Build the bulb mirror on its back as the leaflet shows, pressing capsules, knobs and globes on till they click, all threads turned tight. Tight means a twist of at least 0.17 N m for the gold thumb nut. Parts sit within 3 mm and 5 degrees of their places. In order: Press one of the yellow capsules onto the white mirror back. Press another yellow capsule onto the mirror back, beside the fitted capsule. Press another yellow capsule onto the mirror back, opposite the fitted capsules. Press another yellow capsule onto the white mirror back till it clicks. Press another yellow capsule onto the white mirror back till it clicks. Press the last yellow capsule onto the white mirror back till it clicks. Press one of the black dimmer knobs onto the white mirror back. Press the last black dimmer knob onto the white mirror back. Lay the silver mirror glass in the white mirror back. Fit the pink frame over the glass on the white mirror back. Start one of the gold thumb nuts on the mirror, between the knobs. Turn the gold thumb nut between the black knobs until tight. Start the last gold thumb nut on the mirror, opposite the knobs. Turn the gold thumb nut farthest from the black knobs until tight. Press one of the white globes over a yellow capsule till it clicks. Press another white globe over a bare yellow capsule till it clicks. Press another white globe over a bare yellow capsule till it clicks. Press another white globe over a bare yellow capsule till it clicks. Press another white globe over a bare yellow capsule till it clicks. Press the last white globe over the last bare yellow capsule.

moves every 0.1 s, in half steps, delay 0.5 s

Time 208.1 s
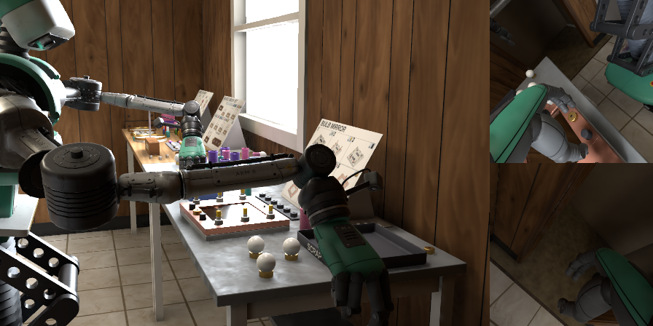C511 R539586423500600500545500411037t515521624i524573625m506573625r490540566l479539559e444539426 L456586628500600500488500599061t515491625i524415625m506416625r490459566l479461560e375522655

R500500500500502500500 L491490512500462498500
L491490514500462498500
L491492514498462500500
L491492512498462500500
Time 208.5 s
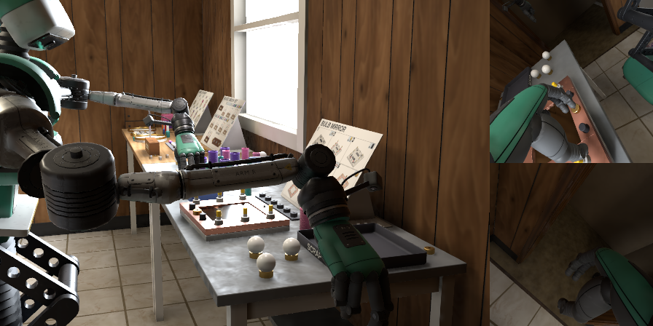C511 R539586423500600500546500411037t515521624i524573625m506573625r490540566l479539559e444539426 L455584631499600500461499592061t515491625i524415625m506416625r490459566l479461560e366521656

L491492512500464500500
L491490512500464500500
L491490512500462500500
L491492512500462500500
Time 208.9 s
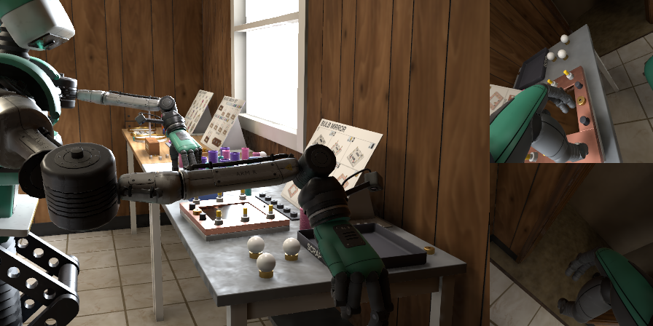C511 R539586423500600500545500411037t515521624i524573625m506573625r490540566l479539559e444539426 L453582634500600500437500577061t515491625i524415625m506416625r490459566l479461560e357520656

L491492512500464500500
L491492512500464500500
L491492512500462500500
L493490513500462500500
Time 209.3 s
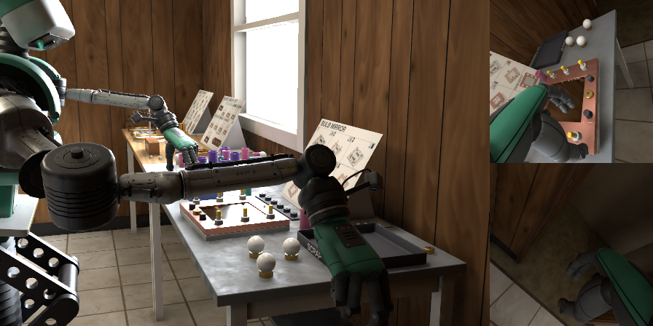C511 R539586423500600500545500411037t515521624i524573625m506573625r490540566l479539559e444539426 L451580637500600500418500557061t515491625i524415625m506416625r490459566l479461560e349519655

L492490515500462500500
L491492512500462500500
L491492512500464500500e484504496
Re499494498 L491492510500468500500e489506495
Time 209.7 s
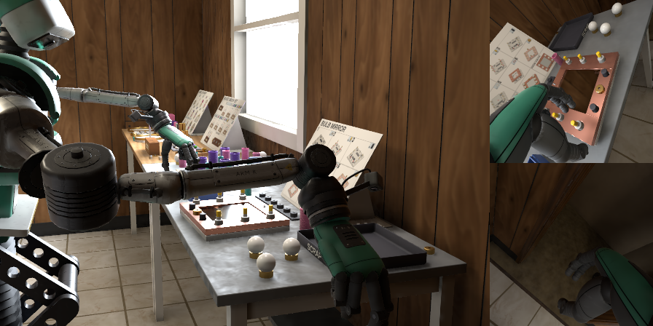C511 R539586423500600500545500411037t515521624i524573625m506573625r490540566l479539559e445539426 L449579639500600500405500532061t515491625i524415625m506416625r490459566l479461560e343519653

L493494511500472500500
L497494505500484500500
R498502500
hold
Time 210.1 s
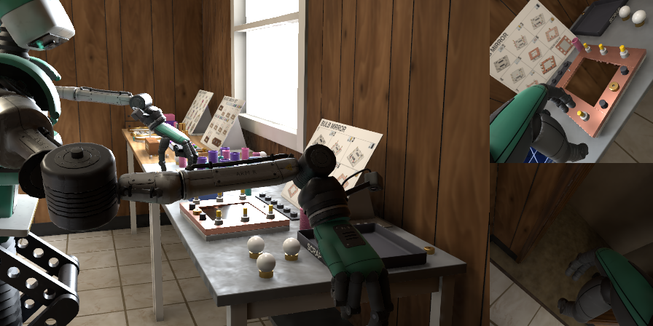C511 R539586423500600500545500411037t515521624i524573625m506573625r490540566l479539559e445539426 L447577642500600500400500504061t515491625i524415625m506416625r490459566l479461560e339518652

hold
L500500500 B502500503
B506501510
B513501520
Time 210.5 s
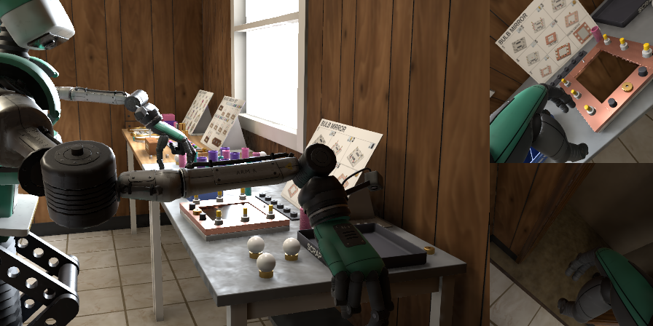C511 R539586423500600500545500411037t515521624i524573625m506573625r490540566l479539559e445538426 L446576644500600500401500488061t515491625i524415625m506416625r490459566l479461560e338519652

B520502531
B526503541
B531505550
B536506556
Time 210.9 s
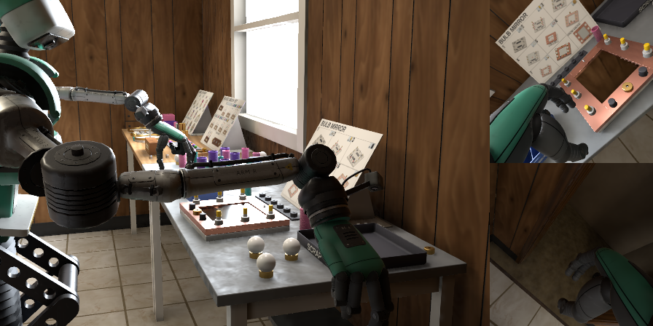C511 R540586424500600500545500411037t515521624i524573625m506573625r490540566l479539559e447538427 L446576644500600500401500487061t515491625i524415625m506416625r490459566l479461560e338519652

B538506561
B539506563
B540506564
B539506562
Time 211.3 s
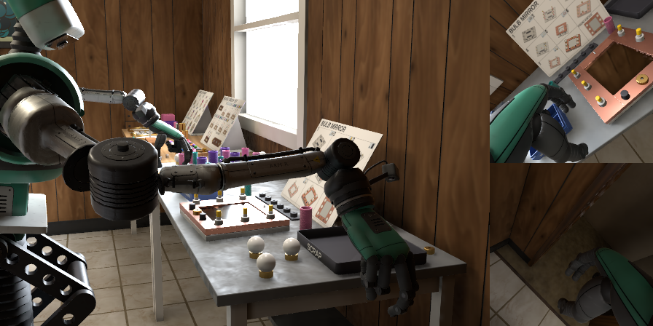C511 R558586446500600500554500416037t515521624i524573625m506573625r490540566l479539559e467538442 L442576656500600500403500477061t515491625i524415625m506416625r490459566l479461560e333519652

B537505558
B533505552
B528504545
B523503536
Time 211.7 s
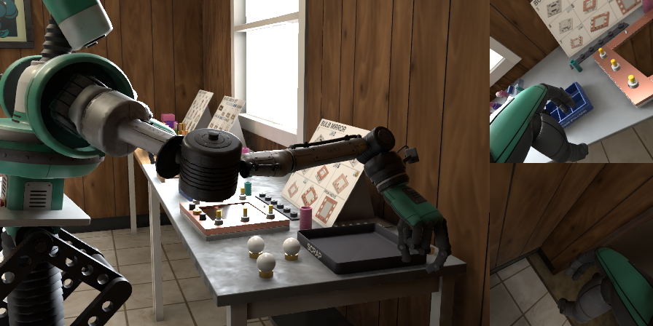C511 R585586490500600500569500427037t515521624i524573625m506573625r490540566l479539559e496538470 L432576675500600500408500460061t515491625i524415625m506416625r490459566l479461560e325519651

B517502526
B509501515
hold
hold
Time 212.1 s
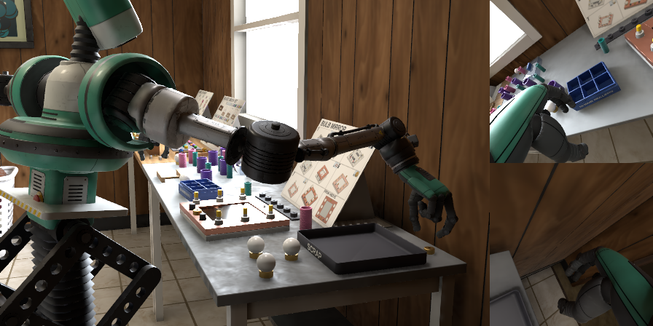C511 R601587534499600499580500440037t515521624i524573625m506573625r490540566l479539559e516538497 L420576691500600500416500445061t515491625i524415625m506416625r490459566l479461560e319519650

hold
hold
hold
R508520508
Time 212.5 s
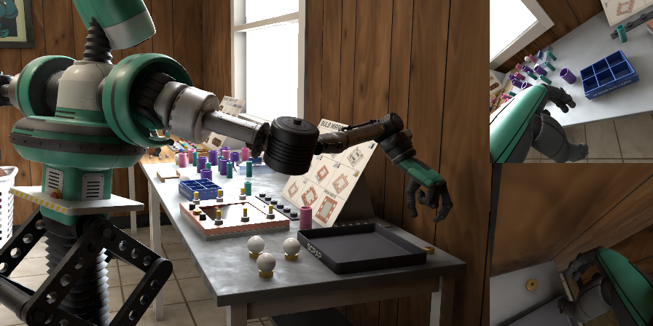C511 R606587552499600499584500445037t515521624i524573625m506573625r490540566l479539559e522538507 L415576697500600500420500440061t515491625i524415625m506416625r490459566l479461560e317519649

R515542516
R523564526500502500500
R528574531
R522564528
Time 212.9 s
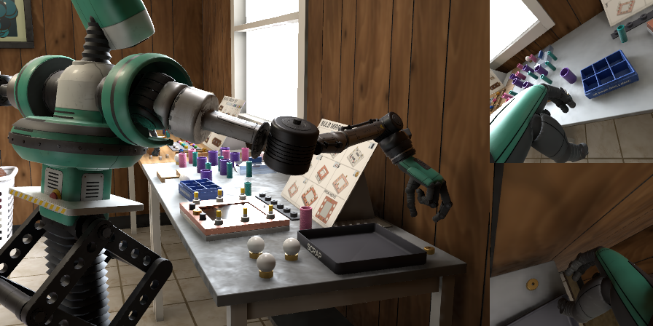C511 R606586552500600500584500445037t515521624i524573625m506573625r490540566l479539559e522538507 L414576696500600500420500440061t515491625i524415625m506416625r490459566l479461560e317519649

R516546518
R508522508
hold
hold
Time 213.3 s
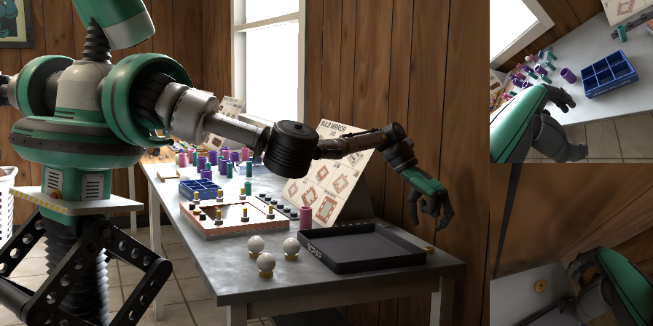C511 R609596555499600500583501444037t515521624i524573625m506573625r490540566l479539559e522543517 L414576696500600500420500440061t515491625i524415625m506416625r490459566l479461560e317519649

R500500500
R500504500t500502500i500497500m500498500
R500516498t500504500
R499528496502502499500t500501500i500498500
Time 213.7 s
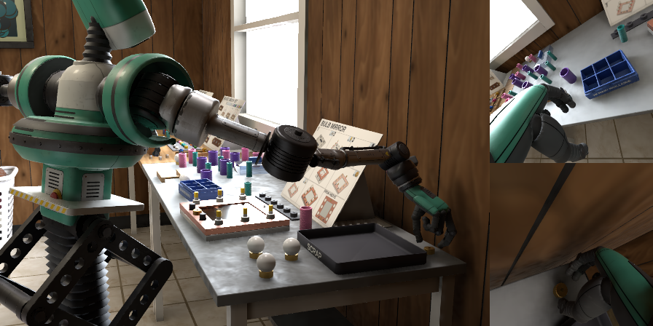C511 R612605559499600500583500444037t515521624i524573625m506573625r490540566l479539559e522545523 L414576696500600500420500440061t515491625i524415625m506416625r490459566l479461560e317519649

R499530498t500505499i500497499m500498499
R500526500t500499500i500499500m500499500
R500516500t500499500i500501500
Rm500501501
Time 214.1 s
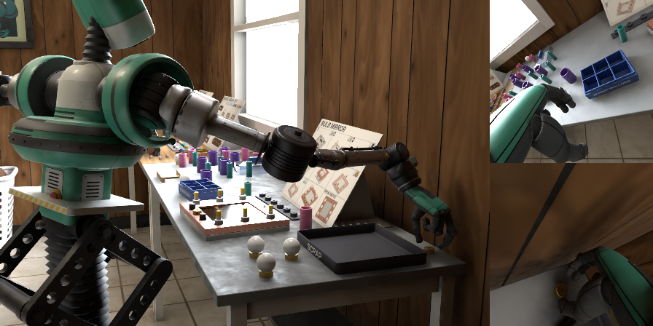C511 R612606559500600500583500444034t515522624i524571625m506571625r490540566l479539559e522546524 L414576696500600500420500440061t515491625i524415625m506416625r490459566l479461560e317519649

Ri500502501m500501501
hold
R498514501t500501501i501500501m500499501
R497506503t500504501i501497501m500496501
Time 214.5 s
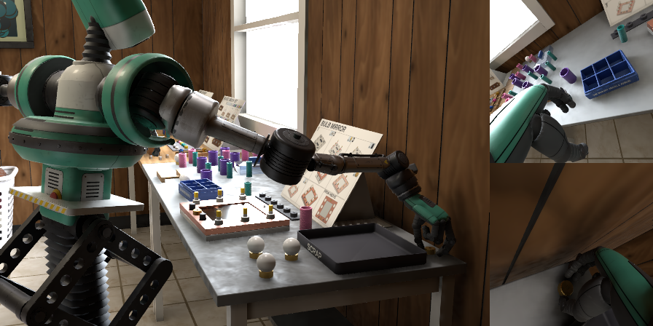C511 R613610558501600501583499444030t515524624i523569625m506569624r490540566l479539559e522547524 L414576696500600500420500440061t515491625i524415625m506416625r490459566l479461560e317519649

R497500505
R499500506t500506500i500494500m500495500
R499500504t500506500i500493500m500494500
Rt500506500i500493500m500494500
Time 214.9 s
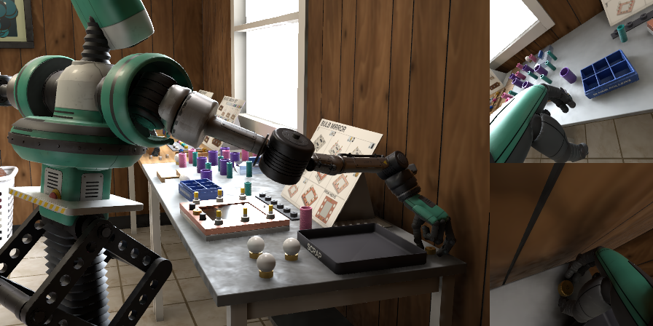C511 R613610558502600501583499444031t515523624i523569625m506569625r490540566l479539559e521547524 L414576696500600500420500440061t515491625i524415625m506416625r490459566l479461560e317519649

Rt500501500i500498500m500497500
Rt501509497i499495498m500497498
Rt501517495i498492497m500494497r500500497l500501498
Rt502523492i498489496m500492496l501500497
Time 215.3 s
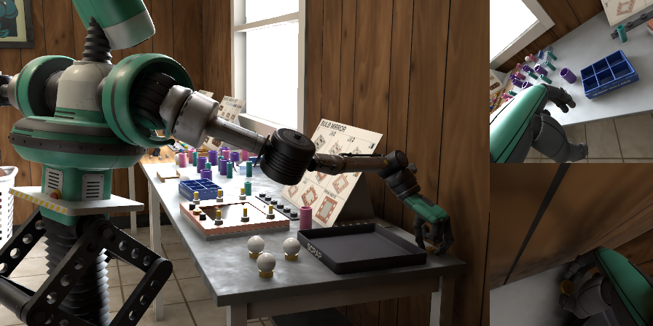C511 R613609559501600501583500444020t515529625i524564626m506564626r490540566l479539559e522547524 L414576696500600500420500440061t515491625i524415625m506416625r490459566l479461560e317519649

Rt502521493r500500497l501501497
Ri498488496m499490496r500500497l501501498
Rr500500497l500500498
Rr500500497l500500498
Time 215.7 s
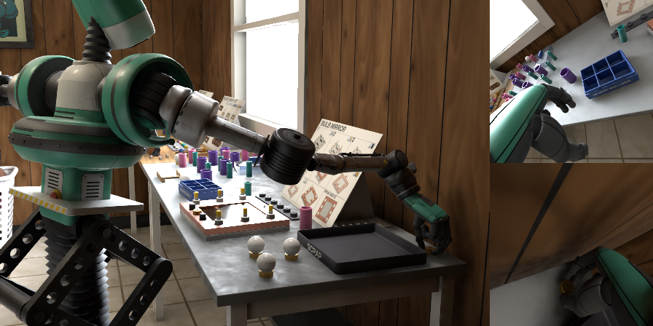C511 R612609559500600501583500444017t515530625i524563626m506562625r490540565l479539559e522547525 L414576696500600500420500440061t515491625i524415625m506416625r490459566l479461560e317519649

R500500502
Rt503521493r500501497l500501498
hold
hold
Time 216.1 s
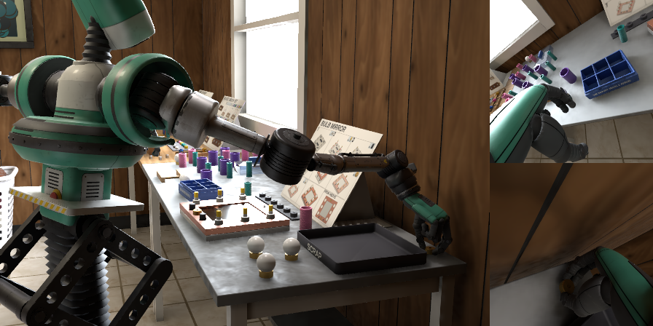C511 R612609559500600501583500444016t515531624i524562626m506562625r490540561l479540555e522547524 L414576696500600500420500440061t515491625i524415625m506416625r490459566l479461560e317519649

R500488498498498501500r500501499l500501498
R498476500498494501500
R488466509500476500500
R473462520500456500500r499501499
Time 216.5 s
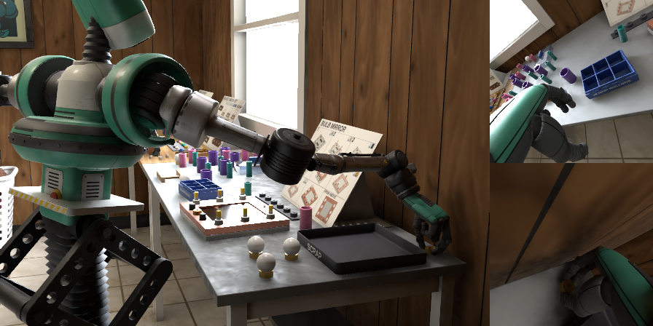C511 R612609559500600501583500444016t515531624i524562626m506562625r490541558l479541553e522547525 L414576696500600500420500440061t515491625i524415625m506416625r490459566l479461560e317519649

R464458524500442500500e496478421
R461458528502436500500e493470422
R460462532502436500500e493468435
R459464534502436500500e490472444
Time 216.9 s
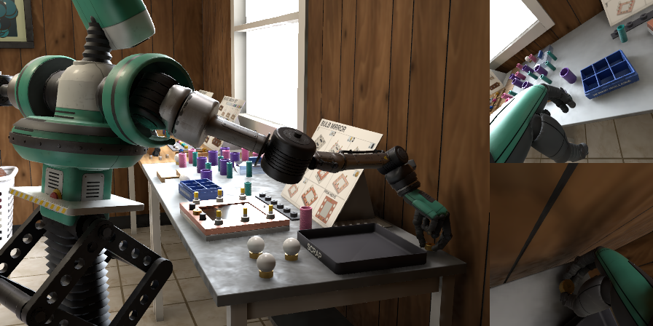C511 R611605560500600500587500451016t515531624i524562626m506561625r490542557l478541551e522546521 L414576696500600500420500440061t515491625i524415625m506416625r490459566l479461560e317519649

R457468535504434501500
R455470535502434500500
R455472535502434500500
R455478535502434500500
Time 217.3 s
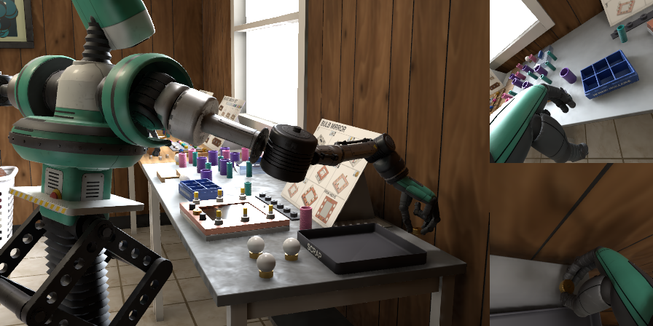C511 R603597566500600499600500493016t515531624i524562626m506561625r490542556l478542551e521541505 L414576696500600500420500440061t515491625i524415625m506416625r490459566l479461560e317519649

R453480536504434501500
R452484538504434501500
R450488540502436500500
R449492542502436500500
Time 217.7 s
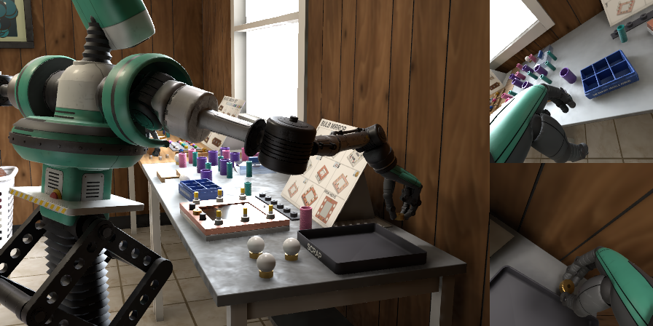C511 R593591573500600499592500540016t515531624i524562626m506561625r490542556l478542551e519536497 L414576696500600500420500440061t515491625i524415625m506416625r490459566l479461560e317519649

R447494541501434502500
R448496539501434502500
R447498541502434500500
R447498541502436500500e510516535
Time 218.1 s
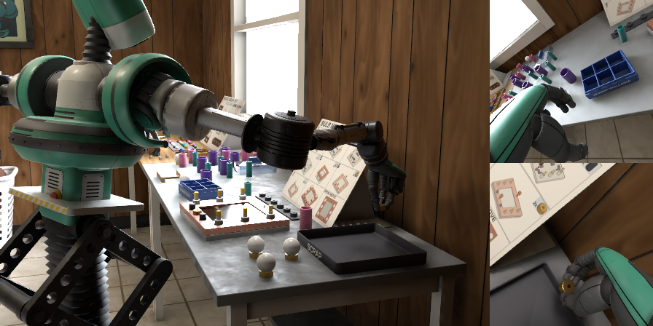C511 R583588581500600499563500577016t515531624i524562626m506561625r490542556l478542551e518534495 L414576696500600500420500440061t515491625i524415625m506416625r490459566l479461560e317519649

R447498541502436500500
R448500539502434500500
R448500539502434500500
R447498541502436500500
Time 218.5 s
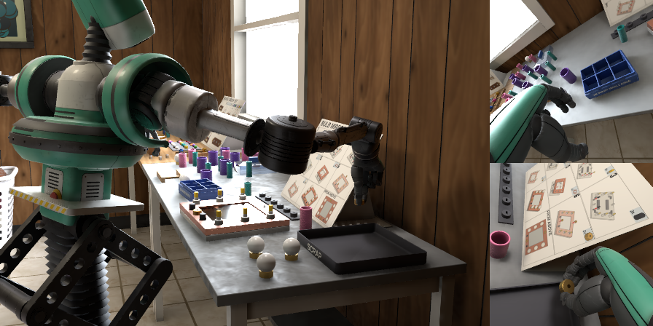C511 R571588590500600499520501598016t515531624i524562626m506561625r490542556l478542551e519538499 L414576696500600500420500440061t515491625i524415625m506416625r490459566l479461560e317519649

R445498541500436502500
R446498539500436500500
R448500539500436500500
R447500541500436500500
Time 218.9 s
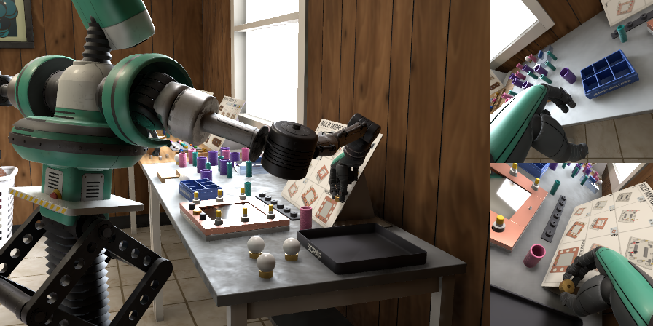C511 R560588598500600500472500596016t515531624i524562626m506561625r490542556l478542551e521542509 L414576696500600500420500440061t515491625i524415625m506416625r490459566l479461560e317519649

R447500541500436500500
R446498539502436500500
R446498539500436500500e492488576
R445500541500438500500e488484579
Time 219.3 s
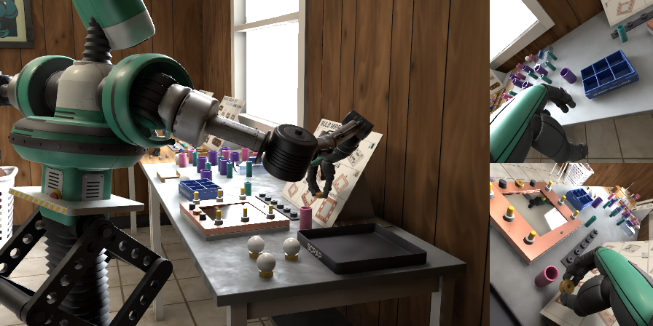C511 R549588607500600499431500572016t515531624i524562626m506561625r490542556l478542551e523545524 L414576696500600500420500440061t515491625i524415625m506416625r490459566l479461560e317519649

R447500541500438500500e481486582
R446498539500436500500e477484581
R446500539500436500500e478472577
R445500541502436500500e476462575
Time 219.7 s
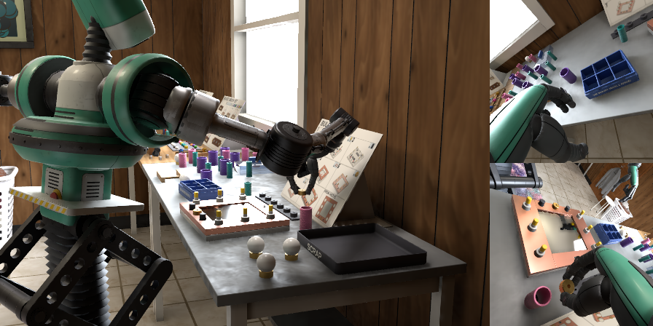C511 R537588615500600499405500532016t515531624i524562626m506561625r490542556l478542551e521544541 L414576696500600500420500440061t515491625i524415625m506416625r490459566l479461560e317519649

R448502539502438500500e470464575
R453506536500440500500e461468571
R463512528500450500500e464478557
R473514518500464500500e472488539
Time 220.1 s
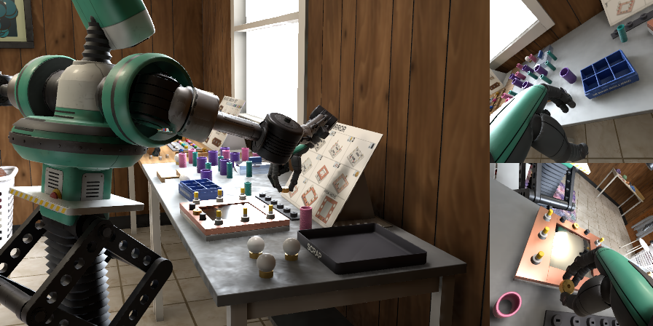C511 R526588624500600499401500485016t515531624i524562626m506561625r490542556l478542551e517540558 L414576696500600500420500440061t515491625i524415625m506416625r490459566l479461560e317518649

R486510509500482500500e483494519
R497502503500494498500
hold
hold
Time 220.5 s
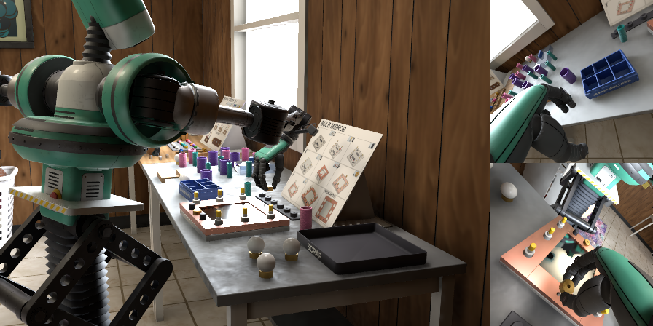C511 R516589631500600499417499445016t515531624i524562626m506561625r490542556l478542551e510533572 L414576696500600500420500440061t515491625i524415625m506416625r490459566l479461560e317519649

R504516499
R509532498
R507536497
R504532499
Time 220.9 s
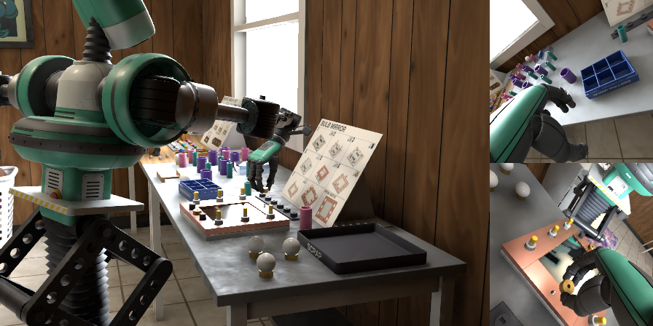C511 R514591633501600499422500437016t515531624i524562626m506561625r490542556l478542551e507532575 L414576696500600500420500440061t515491625i524415625m506416625r490459566l479461560e317519649

R502522500
R500510500
R498504501
R496504501
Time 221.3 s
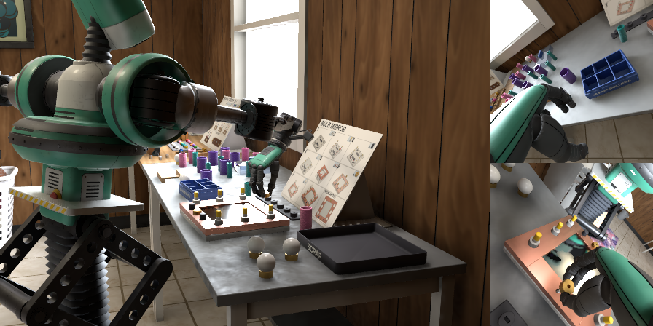C511 R516596632501600499422500438016t515531624i524562626m506561625r490542556l478542551e506534576 L414576696500600500420500440061t515491625i524415625m506416625r490459566l479461560e317519649

R496504501
R496506499
R498506500
R502506499
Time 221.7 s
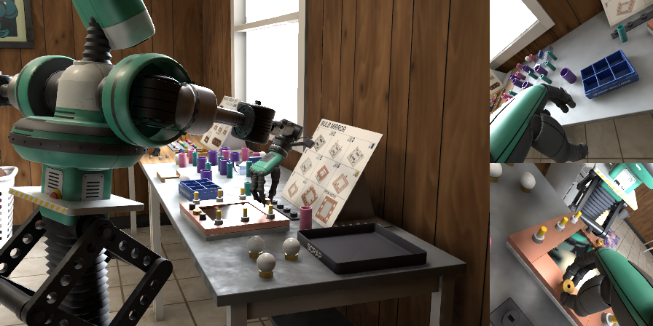C511 R516599633501600499422500438016t515531624i524562626m506561625r490542556l478542551e504536577 L414576696500600500420500440061t515491625i524415625m506416625r490459566l479461560e317519649

R502504499
R502506499
Rt503520493i497487496
hold
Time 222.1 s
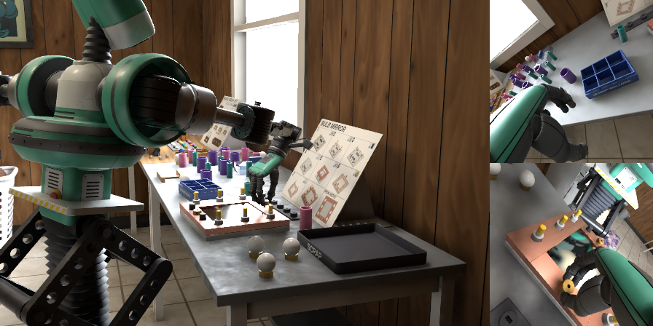C511 R515600633501600499422500438016t515531624i524562626m506561625r490542556l478542551e504536577 L414576696500600500420500440061t515491625i524415625m506416625r490459566l479461560e317519649

hold
R502502499502544500500
R504502499502590500500
R507502497500608502500e565524398
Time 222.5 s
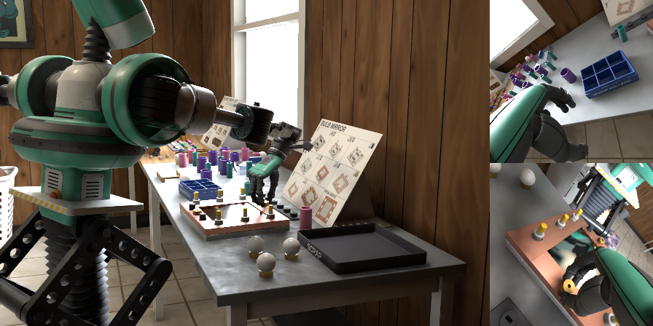C511 R515601633501600499422500437015t515532624i524563626m506562625r490542556l478542551e504536577 L414576696500600500420500440061t515491625i524415625m506416625r490459566l479461560e317519649

R507500497500610502500
R506500499500610502500
R508502500500612500500e537514383
R508502500500612500500e530502388
R511502498500610500500
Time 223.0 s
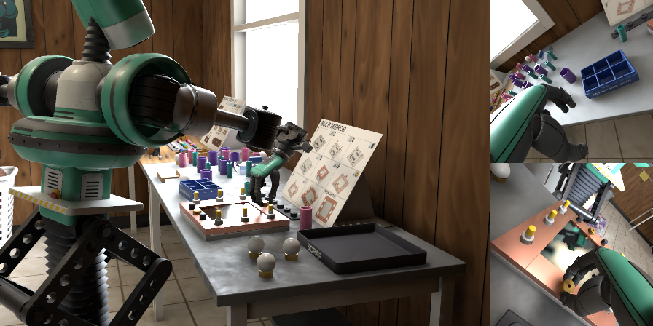C511 R515601633501600500403501474015t515532624i524563626m506562625r490542556l478542551e513540564 L414576696500600500420500440061t515491625i524415625m506416625r490459566l479461560e317519649

R510502500500602500500t500519494i497485495
R510502500500594500500
R511504498500590500500
R511504498500588498500e499502469
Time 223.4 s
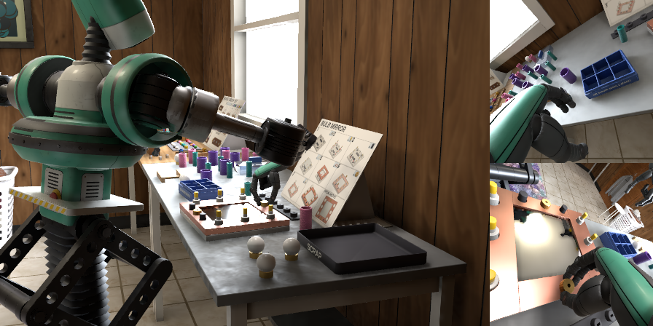C511 R515601632501600499414501552015t516532624i524564626m506562625r490542556l478542551e522543540 L414576696500600500420500440061t515491625i524415625m506416625r490459566l479461560e317518649

R513504499499586498500
R513506499499592498500t498520493m501493497
R513506499499598498500
R513506497499604498500
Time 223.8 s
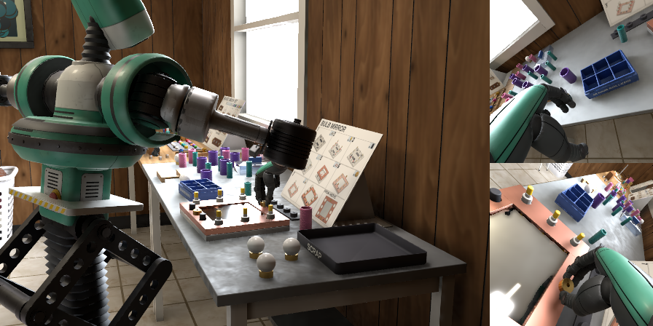C511 R515601632499600499470500595015t517532624i524564626m506560625r490542556l478542551e524541527 L414576696500600500420500440061t515491625i524415625m506416625r490459566l479461560e317519649

R511506496499610498500t497521493m500495498
R511506496499612498500
R509506496496612499500e467532587
R509506496496612499500i498489496e462528592
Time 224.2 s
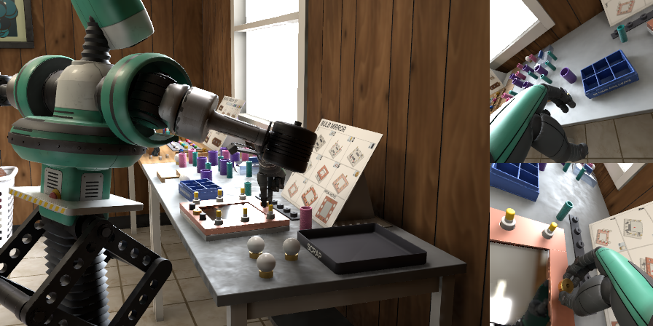C511 R514601632499600500533501594015t517531625i524563626m506559625r490542556l478542551e522545527 L414576696500600500420500440061t515491625i524415625m506416625r490459566l479461560e317519649

R508506494497612497500e454526590
R503506495494606499500t502524492i498491497e465496586
R501506496494600501500
R503504497496600499500t505524493
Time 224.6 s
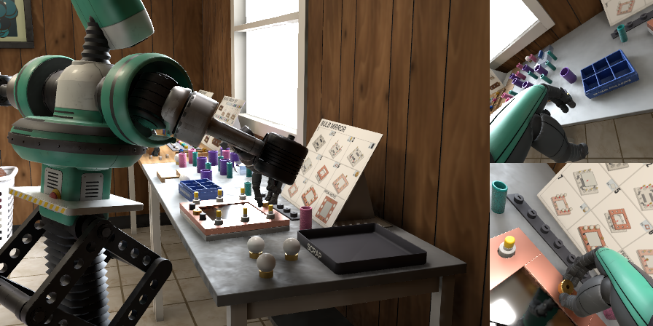C511 R514601633498600501594501534016t515529625i524561625m507559625r490542556l478542551e517553542 L414576696500600500420500440061t515491625i524415625m506416625r490459566l479461560e317518649

R503502495496604499500
R503500497496588499500t507523493
R503500497498548500500
R503502497500516500500t509523493m499493497
